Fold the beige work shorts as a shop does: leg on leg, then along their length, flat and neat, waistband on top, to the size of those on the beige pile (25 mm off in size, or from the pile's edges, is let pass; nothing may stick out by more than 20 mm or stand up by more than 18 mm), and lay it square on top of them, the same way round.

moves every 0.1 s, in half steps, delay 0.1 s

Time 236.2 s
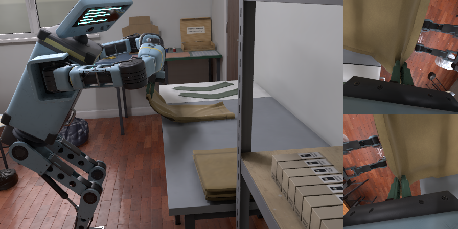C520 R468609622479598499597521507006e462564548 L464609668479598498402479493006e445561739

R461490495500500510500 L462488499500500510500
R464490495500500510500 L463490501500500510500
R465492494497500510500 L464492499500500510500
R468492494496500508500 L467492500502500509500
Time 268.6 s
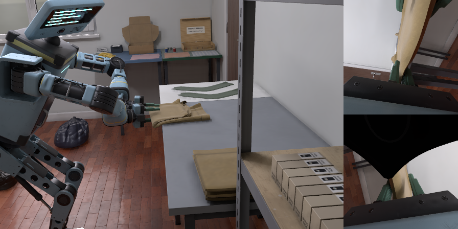C520 R479637641594509534508400503041e430591558 L477638673599508507492600499009e412594734

R501502492500506500479
R500504500
R500504500
R500504500500500500497
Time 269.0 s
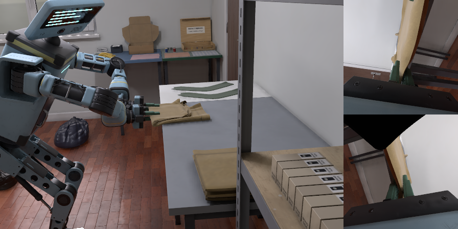C520 R479638636597509524509400502012e429592558 L477638673599508507492600499008e412594734

hold
hold
R500500500500500500497
hold
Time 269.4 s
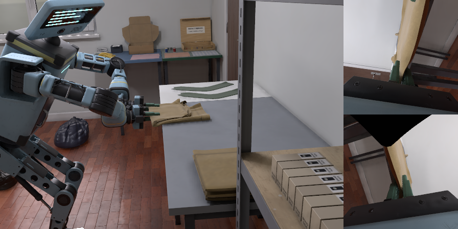C520 R479638636597509524509400502010e429593558 L477638673599508507492600499008e412594734

hold
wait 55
R499498498500500500519
R499498498500500500540
R500498497500500500540
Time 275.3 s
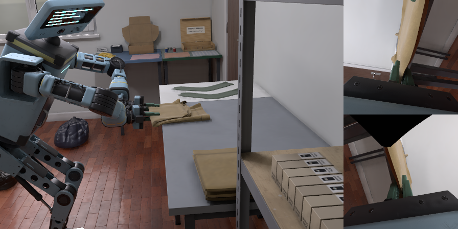C520 R479638636597509524509400502016e429593558 L477638673599508507492600499008e412594734

R501498494
R502498483500504500500
R504500469500510500500
R505500461500512500500
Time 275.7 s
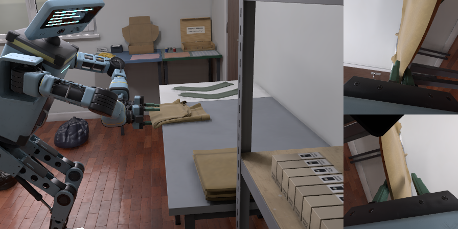C520 R479638635597509524509400502056e429592556 L477638673599508507492600499008e412594734

R504500459500512500500e497498482
R504500459500512500500e498496484
R505500461500512500500e496500485
R506502458500512500500e495500484
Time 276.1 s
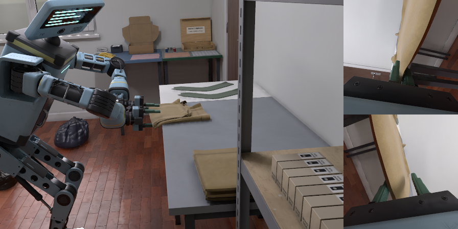C520 R480638626599509514509400501056e428592552 L477638673599508507492600499008e412594734

R504502462500510500500
R502500476500506500500
hold
hold
